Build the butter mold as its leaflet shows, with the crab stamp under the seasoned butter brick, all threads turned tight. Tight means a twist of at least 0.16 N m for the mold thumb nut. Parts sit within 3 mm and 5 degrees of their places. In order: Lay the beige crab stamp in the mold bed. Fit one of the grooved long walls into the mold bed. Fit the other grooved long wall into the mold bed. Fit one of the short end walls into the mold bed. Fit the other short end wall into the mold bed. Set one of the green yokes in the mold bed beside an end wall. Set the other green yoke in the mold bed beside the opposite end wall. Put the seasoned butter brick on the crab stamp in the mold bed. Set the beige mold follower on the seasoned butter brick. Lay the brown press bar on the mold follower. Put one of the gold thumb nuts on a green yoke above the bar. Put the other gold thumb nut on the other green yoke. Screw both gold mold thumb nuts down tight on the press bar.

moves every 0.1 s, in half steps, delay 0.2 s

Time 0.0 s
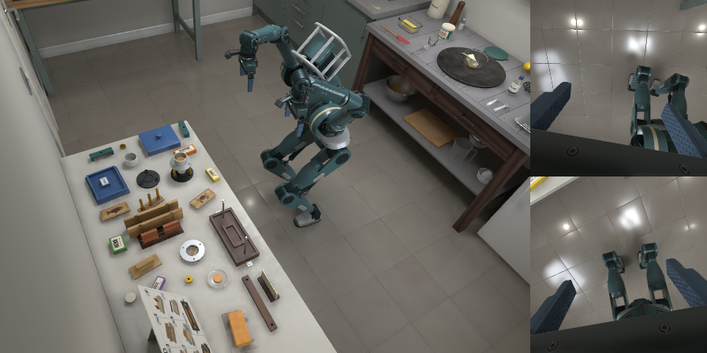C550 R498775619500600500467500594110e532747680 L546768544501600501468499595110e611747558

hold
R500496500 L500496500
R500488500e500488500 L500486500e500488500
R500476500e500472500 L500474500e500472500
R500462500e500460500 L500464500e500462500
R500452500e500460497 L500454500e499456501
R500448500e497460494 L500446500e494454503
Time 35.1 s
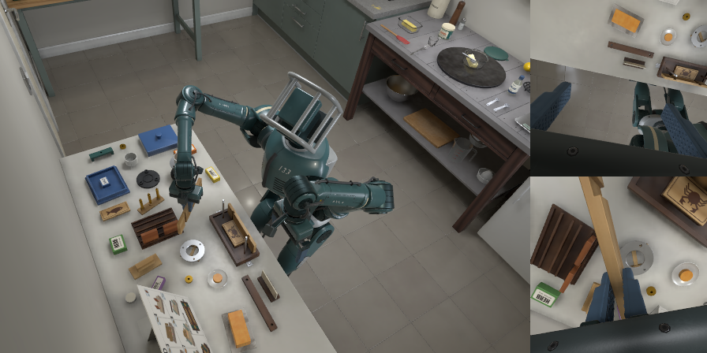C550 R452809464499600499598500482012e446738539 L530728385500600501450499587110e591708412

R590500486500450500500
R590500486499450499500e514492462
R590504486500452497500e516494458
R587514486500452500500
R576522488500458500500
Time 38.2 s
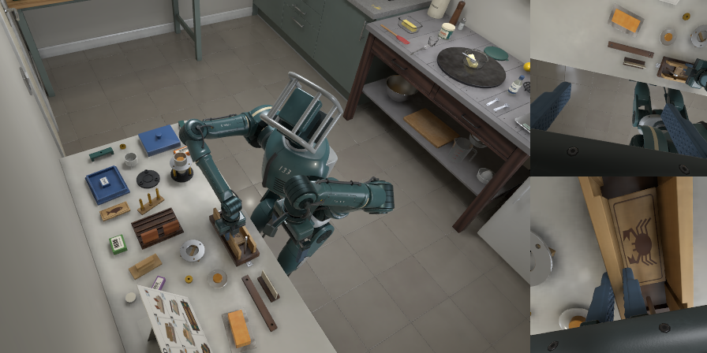C550 R490845458499600500586501550012e451753510 L530728385500600501450499587110e591708412

hold
hold
hold
hold
hold
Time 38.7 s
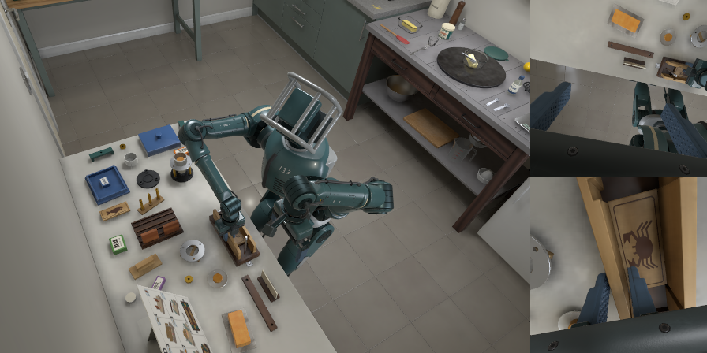C550 R489847458499600500586501550024e451754510 L530728385500600501450499587110e590708412

R499454499500498500500
R494410500500496500500
R481394503500486500500
R466402507501474499500
R443422509501458499500
R426446514500446500503
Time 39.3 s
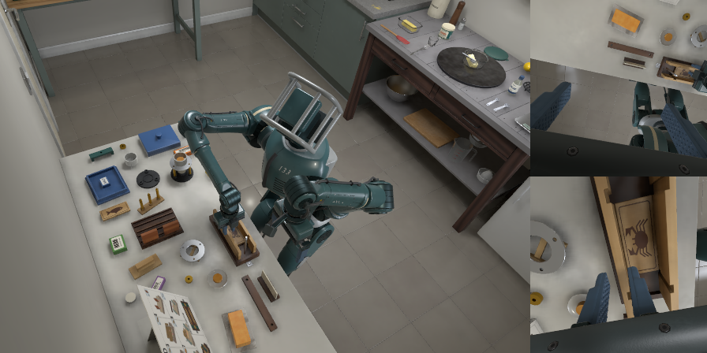C550 R488832459499600499584501555024e450746516 L530728385500600501450499587110e590708412

R420474516500440500500
R417492516501438501500e480514546
R419500515501438501500
R419500515500438500500
R419502518501438499500
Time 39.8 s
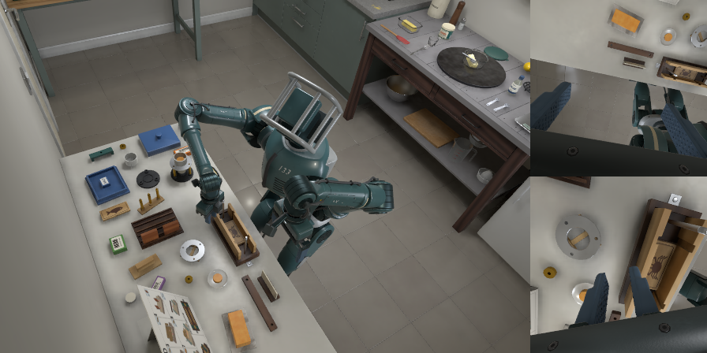C550 R469819462500600499549501587027e444746531 L530728386500600501450499587110e591708412

R419502518501438501503
R417502516501438501500
R419506515500438500500
R420518516500438500500
R423534516500442500500
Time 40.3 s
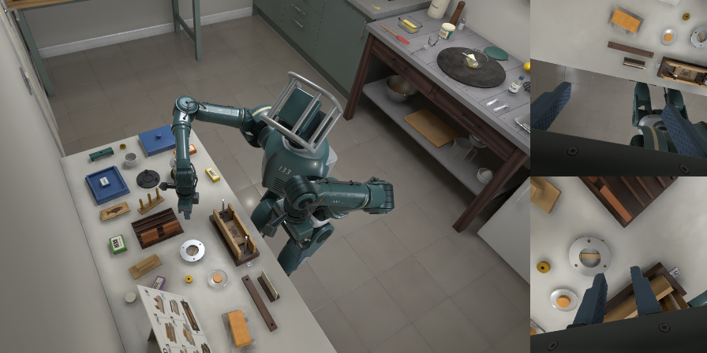C550 R446819466500600500493500600030e440752540 L530728385500600501450499587110e591708412

R443558512501456501500e494530503
R466570507501472501500
R486550502500486500500
hold
R500500500
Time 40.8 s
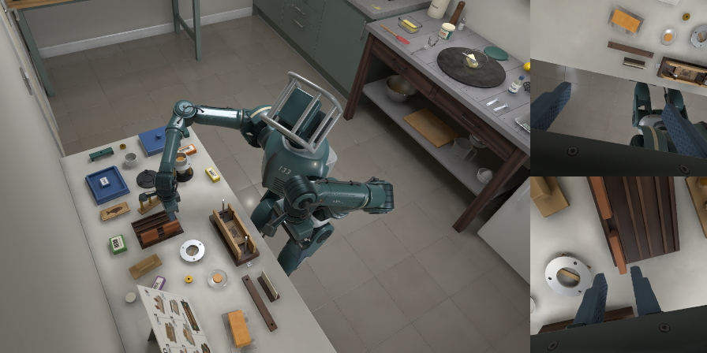C550 R430830470500600500451500587030e439761543 L530728385500600501450499587110e591708412

hold
R500504500
R497532497
R497562497500498500493
R499570499
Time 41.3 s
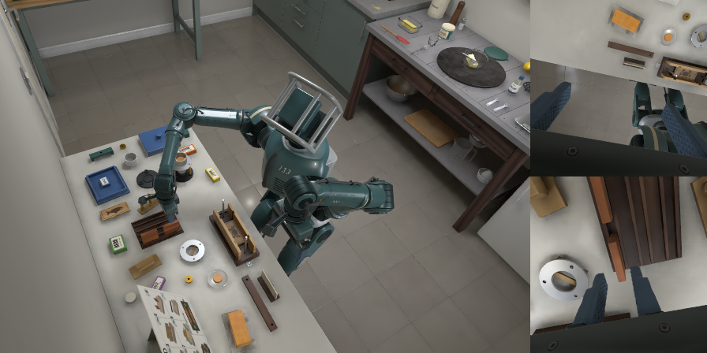C550 R429833470500600500450500586030e438762543 L530728385500600501450499587110e591708412

R499558499
R500532500
R500510500
hold
R500500500500500500477
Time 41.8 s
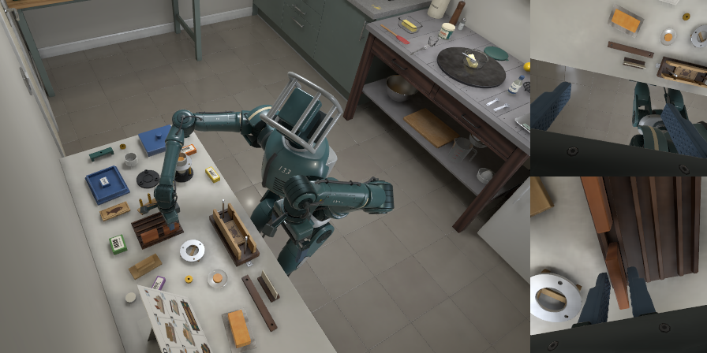C550 R428847469501600500449500586023e438769540 L530728385500600501450499587110e591708412

hold
hold
hold
hold
hold
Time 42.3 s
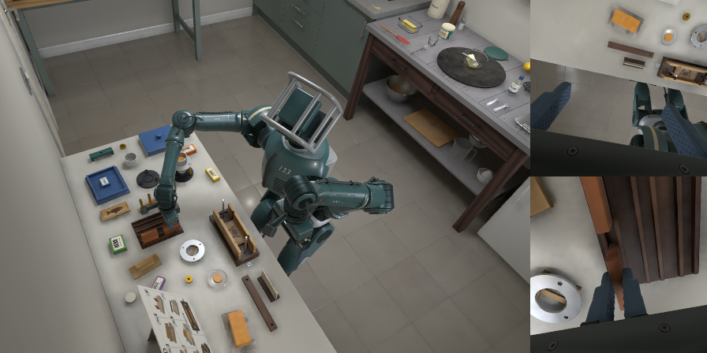C550 R428847469500600500449500586011e438770540 L530728385500600501450499587110e591708412

R500454500
R500408500
R500390500e505440512
R506392500
R517396504
R535402509
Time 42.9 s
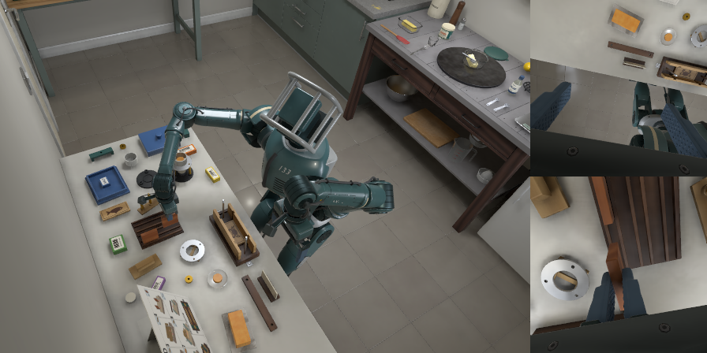C550 R429829469500600500449500586011e438762542 L530728385500600501450499587110e590708412

R560420513500502500500
R581440515
R595464521
R602484523e509472513
R605496523500502500500
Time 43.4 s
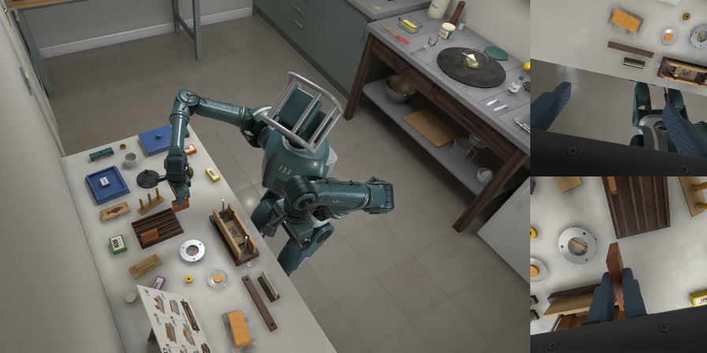C550 R444807473500600500450500586011e441750547 L530728385500600501450499587110e591708412

R607500522
R605502523
R604506522e509480483
R597516520500502497500e508482476
R583522516
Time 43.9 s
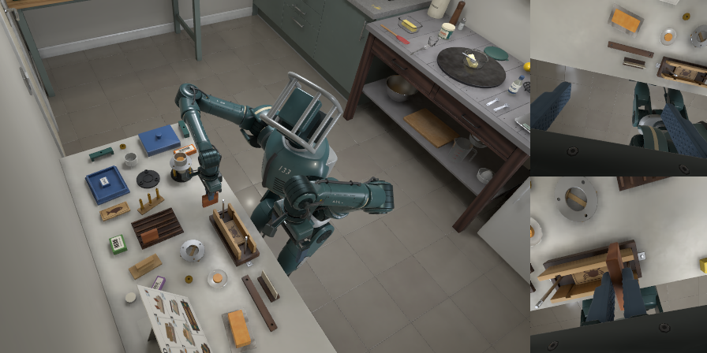C550 R471807479499600500450500587011e443744549 L530728385500600501450499587110e591708412

R548516511
hold
hold
R499500499
R500506497
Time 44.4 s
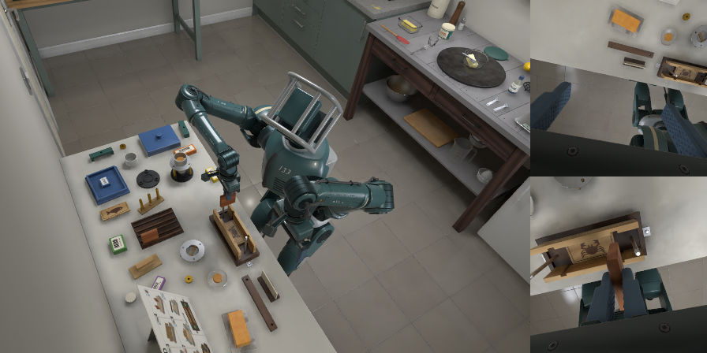C550 R485810482500600500451500587011e444741544 L530728385500600501450499587110e590708412

R499530499500498500500
R497556500500496500500
R499564499
R499556499
R499544499e496516487
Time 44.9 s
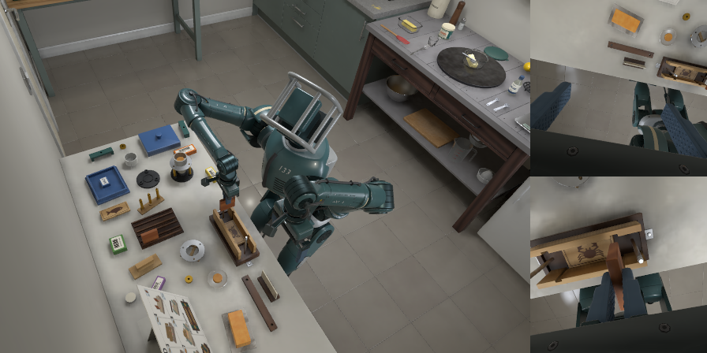C550 R485818482500600500450500586011e443745542 L530728385500600501450499587110e591708412

R500534500
R500528500
R501524501500498500500
R500514500
hold
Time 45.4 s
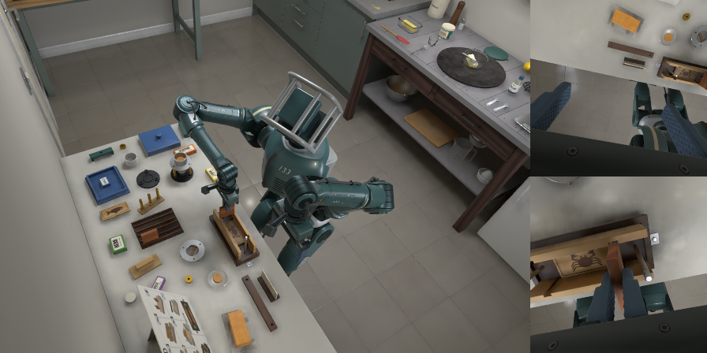C550 R485829482500600500450500586011e441750539 L530728385500600501450499587110e591708412

hold
hold
R500504500
R500512500499502501500
R500522500
R500532500
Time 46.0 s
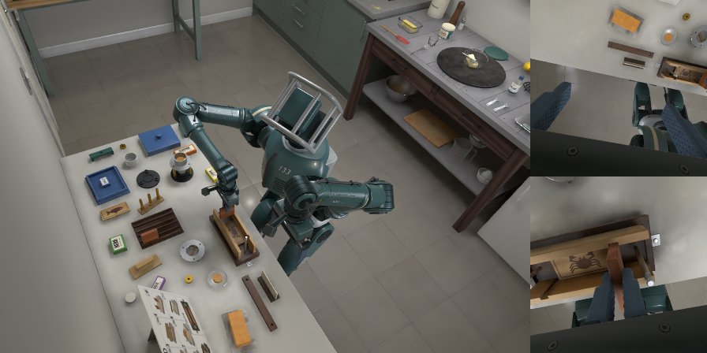C550 R485830482500600500449500586011e441751538 L530728385500600501450499587110e591708412

R500544500
R500550500
R500544500
R500534500
R501520501
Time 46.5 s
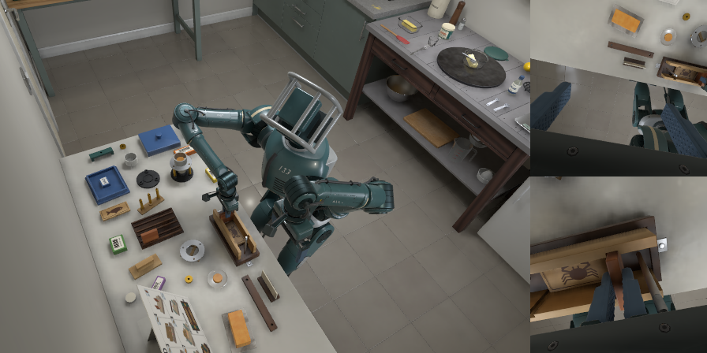C550 R485841482499600499450500586011e440757535 L530728385500600501450499587110e591708412

hold
hold
R500502500500500500510
R500502500500500500507
R500500500
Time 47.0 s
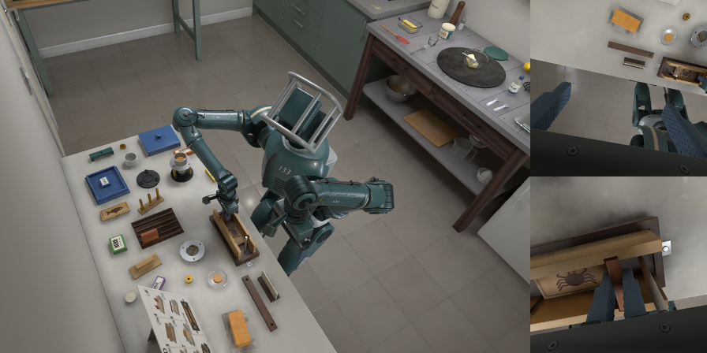C550 R485844482499600499450501586012e440760534 L530728385500600501450499587110e591708412

hold
hold
hold
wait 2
R500456500e505466509
R500412500
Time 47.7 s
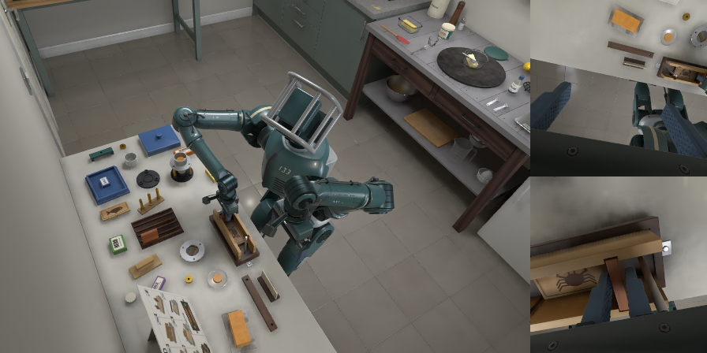C550 R485845482499600499450501586018e440760534 L530728385500600501450499587110e591708412

R499394499
R489404497
R458430487
R427458477501500499503
R409482472
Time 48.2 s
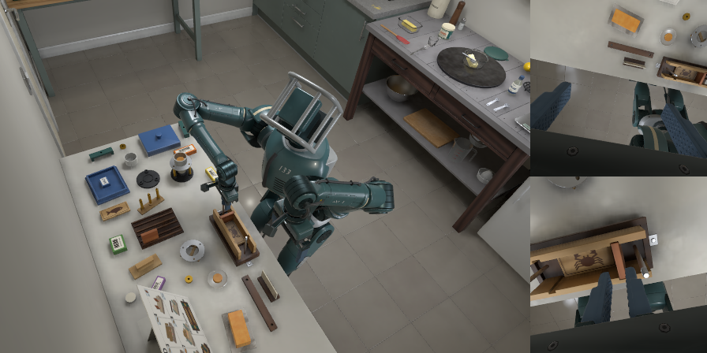C550 R483822481499600499449501586018e442748540 L530728385500600501450499587110e591708412

R402496470e497510511
R397502470e497510506
R399502470501500501504
R399502470
R399502470
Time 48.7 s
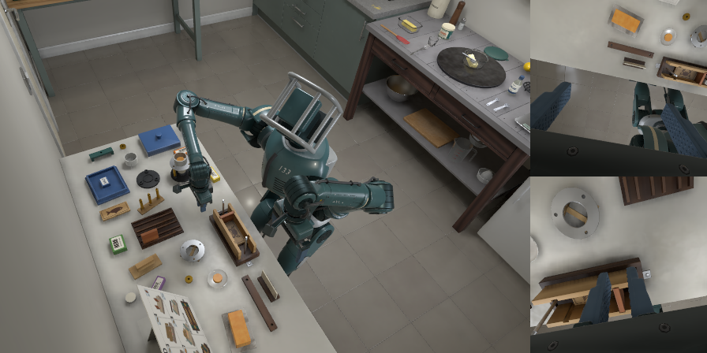C550 R458819473500600499450501586025e441749546 L530728385500600501450499587110e591708412

R399500470
R399500470499500501503
R404504469
R405510470500500503500e504516453
R411522470e507520448
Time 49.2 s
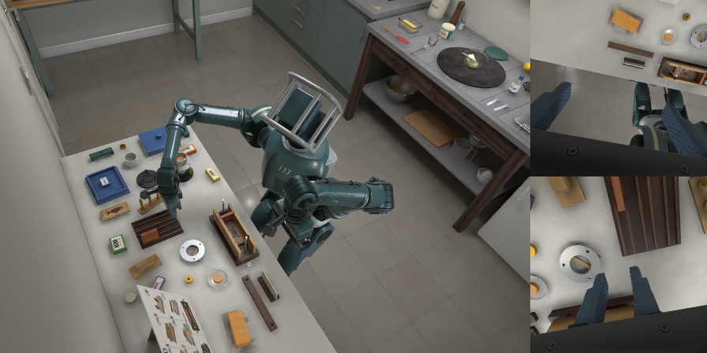C550 R431819465501600500450501586028e440755540 L530728385500600501450499587110e591708412

R419536474
R440558482
R462568488501500501503
R483546494
R497516497499500501500
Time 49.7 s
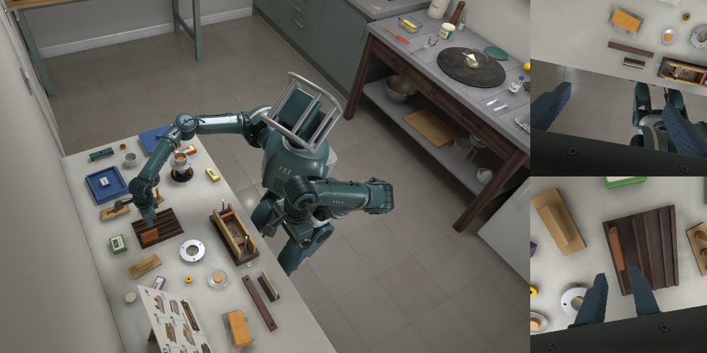C550 R411829459501600500450500586028e441763528 L530728385500600501450499587110e590708412

R500500500
R500500500
hold
hold
hold
R501532499500500500497
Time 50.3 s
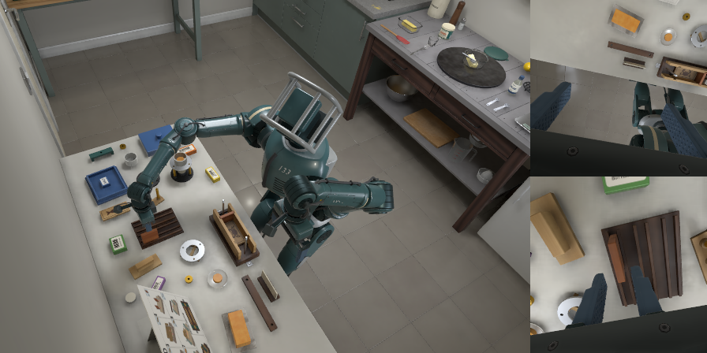C550 R409833458500600500450500586031e441766526 L530728385500600501450499587110e590708412

R503562497500500500492
R501570499
R500554500
R500530500
R500510500
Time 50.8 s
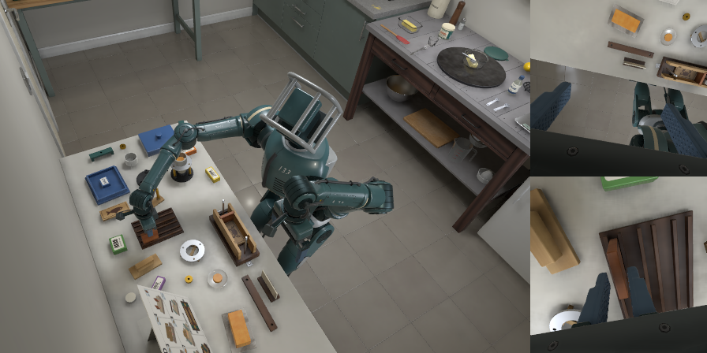C550 R410844458500600500450500586023e442772524 L530728385500600501450499587110e590708412

hold
R500500500500500500477
hold
hold
hold
hold
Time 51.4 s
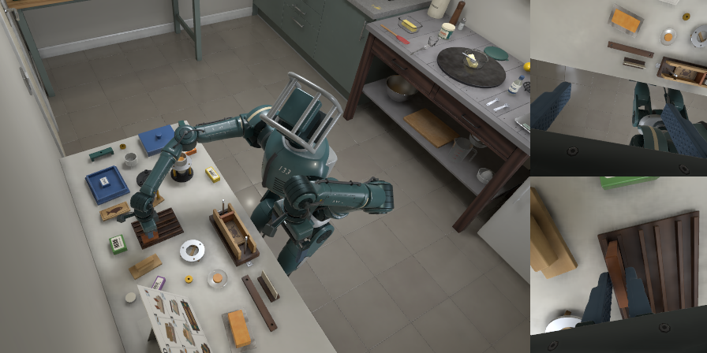C550 R410847458500600500450500586014e442774524 L530728385500600501450499587110e590708412

hold
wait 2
R500456500
R500410500
R500388500
R506394500
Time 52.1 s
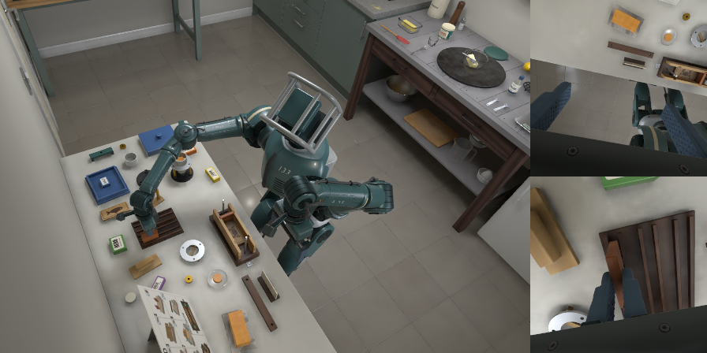C550 R410841458500600500450500586011e442772524 L530728385500600501450499587110e590708412

R517400498
R536404497e507440510
R561420496
R582440495
R595464494
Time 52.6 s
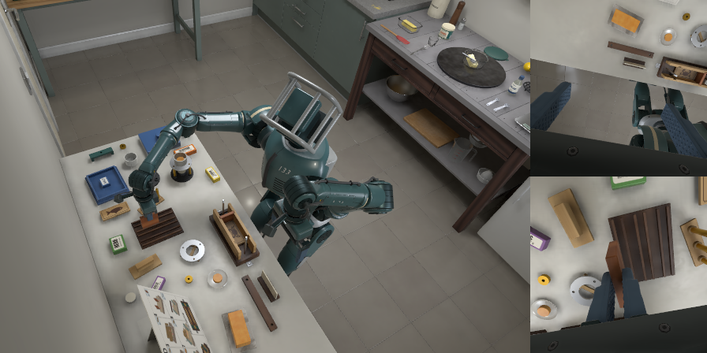C550 R415813458500600500450500586011e442757528 L530728385500600501450499587110e590708412

R602484493
R607496492
R608498494
R608498494
R607500492e512480484
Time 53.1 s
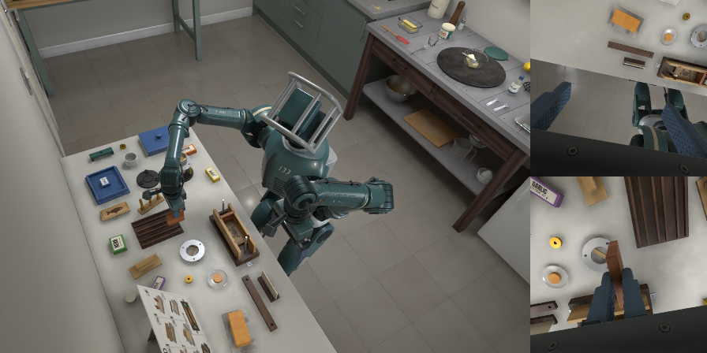C550 R442806456499600500449500586011e443749531 L530728385500600501450499587110e590708412

R607500492e515478478
R608500494e517480474
R606500495499500499500e520480468
R606500495
R604502492
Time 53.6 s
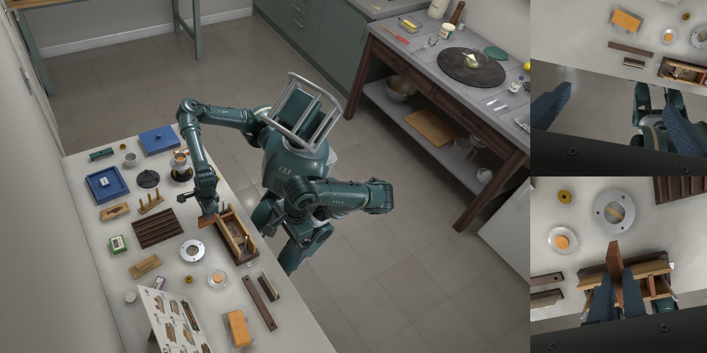C550 R471806455499600500449500586011e447743527 L530728385500600501450499587110e590708412

R601506492
R592514494
R581522497
R548516497
hold
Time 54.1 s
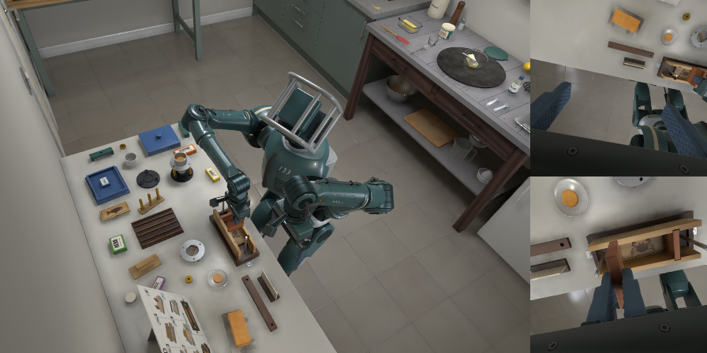C550 R497809453499600500449500586011e454740515 L530728385500600501450499587110e590708412

R500500500
hold
R500506500
R501530501
R503556503500498500500e498518489
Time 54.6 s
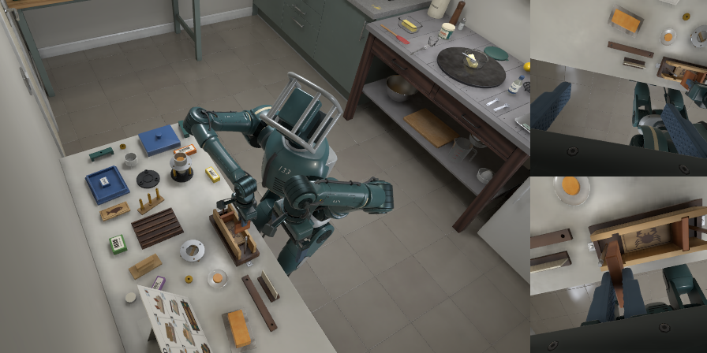C550 R502810453500600500449500586011e456740511 L530728385500600501450499587110e590708412

R503562503e499518487
R503554503
R500542503
R499532501
R500526500
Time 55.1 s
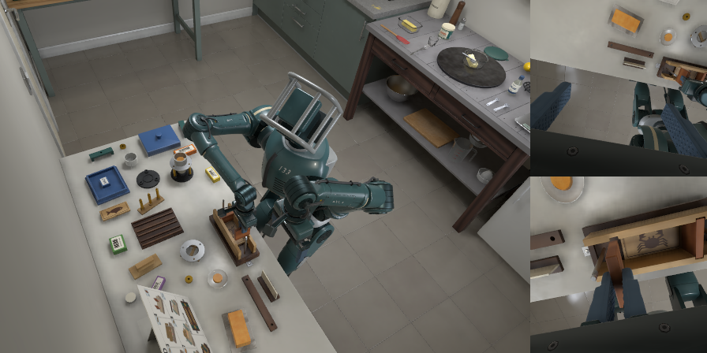C550 R502824454500600500449500586011e456744508 L530728385500600501450499587110e590708412

R501524499
R500514500
hold
hold
R500500500
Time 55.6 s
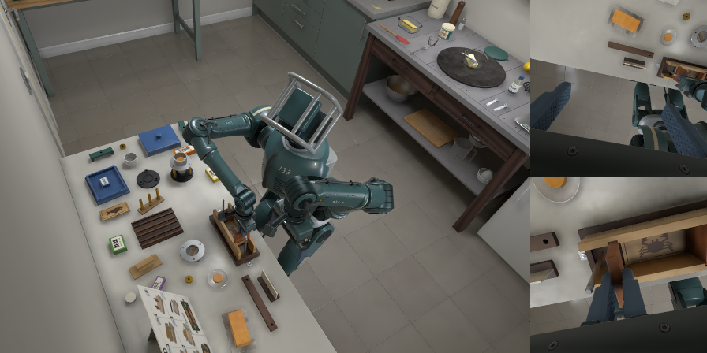C550 R502829454500600500449500586011e456748507 L530728385500600501450499587110e590708412

hold
R500506500
R500512500
R501522499
R501532499
R500544500
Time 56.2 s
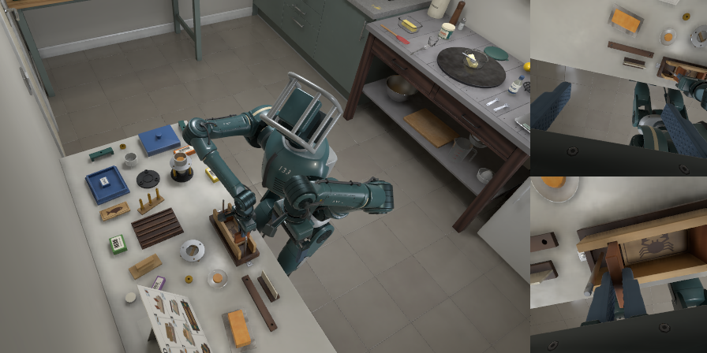C550 R502831454500600500449500586011e455749506 L530728385500600501450499587110e590708412

R499550501
R500546500
R500536500
R500520500
hold
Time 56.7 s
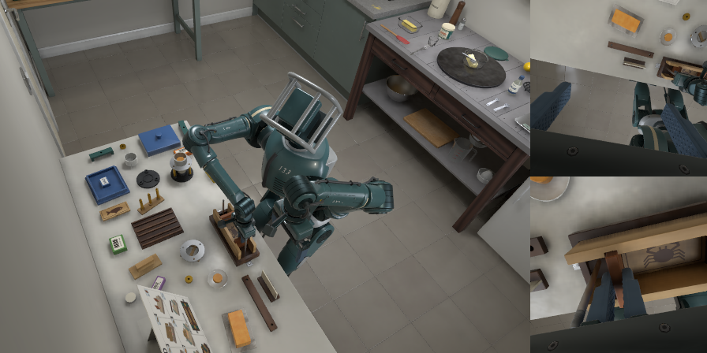C550 R502842454500600500449500586011e456755503 L530728385500600501450499587110e590708412

hold
R500504500500500500510
R500504500500500500507
R500502500
hold
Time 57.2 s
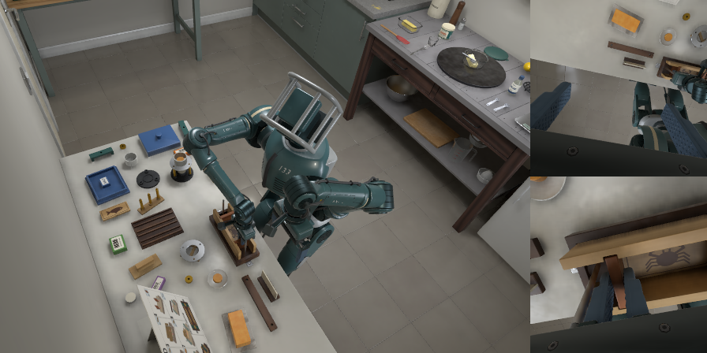C550 R502844454500600500449500586019e456756503 L530728385500600501450499587110e590708412

hold
hold
R500454500
R500408500
R499388501e500438530
R495392507500502500503e501440534
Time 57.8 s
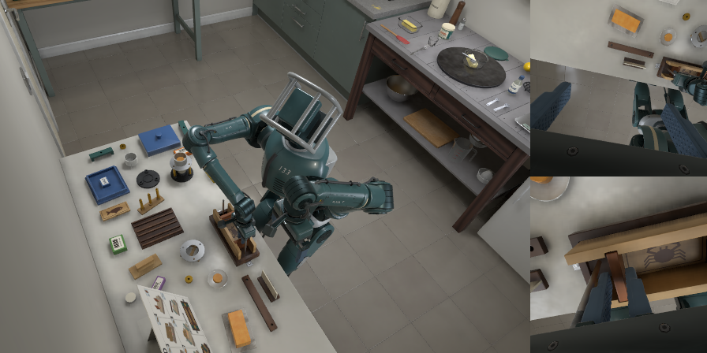C550 R502838453500600499449501586018e456754503 L530728385500600501450499587110e590708412

R479408525500510500500
R462428551500516500504
R446456571500522500500
R438482584501526499504
R435498586501526499500e468494605
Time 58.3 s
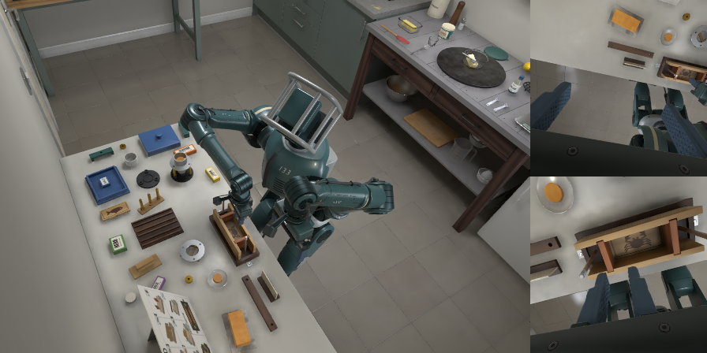C550 R496814461500600499456501590024e453740517 L530728385500600501450499587110e590708412

R435500586503526500504e475496609
R434500588501528501500e482504617
R434500588501528501503e490512617
R435500589501528499500e499518620
R437500588501526499503e507522621
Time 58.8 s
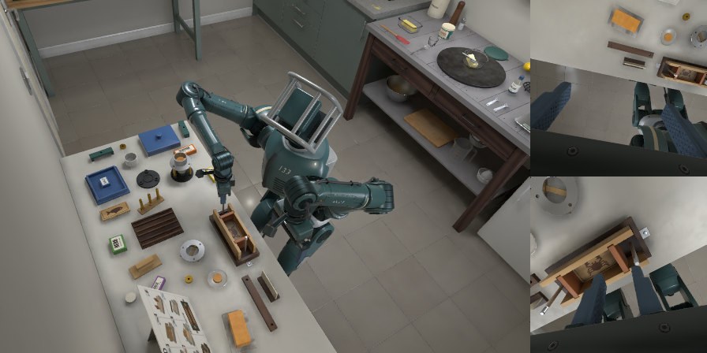C550 R478813484500600499480501598035e445739546 L530728385500600501450499587110e591708412

R438502586501526501500
R439502588501528501503
R441500592501528501500
R442500594501526501500
R445500597503528500500
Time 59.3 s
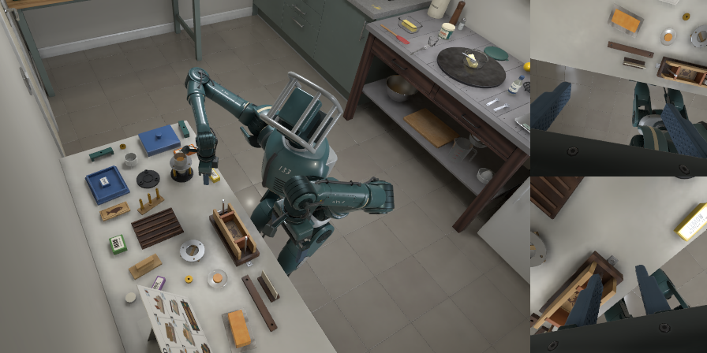C550 R462813508500600499506501600041e448746579 L530728385500600501450499587110e591708412

R446500595503528500504
R449500598501528501500
R452500598501528501500
R453498600501528501500
R454498601503528500500
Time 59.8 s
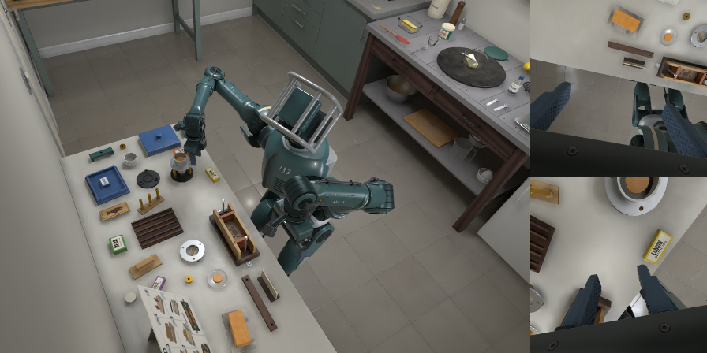C550 R448813534500600499531501595045e462762606 L530728385500600501450499587110e591708412

R459498603503528500500
R461500606503528500503e558556531
R463500604501526501500e550552522
R466500605501528501500e550540519
R471500608503528500500e545512516
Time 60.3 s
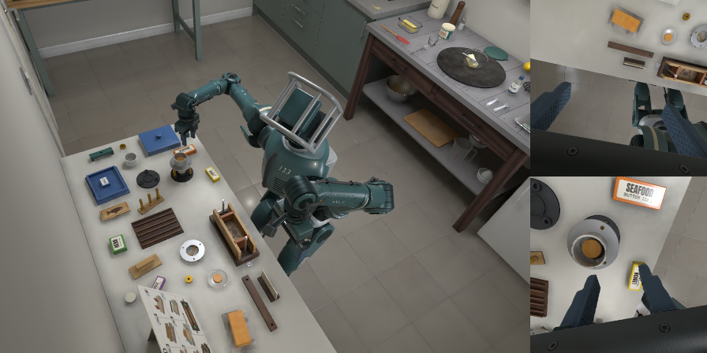C550 R437813562500600499555501584048e479778619 L530728385500600501450499587110e591708412

R471498608503528500500e542496516
R472498609503528500500e538488514
R471498608501526501500e533478513
R471500611501526501500e526470511
R473502606501526501500e514470506
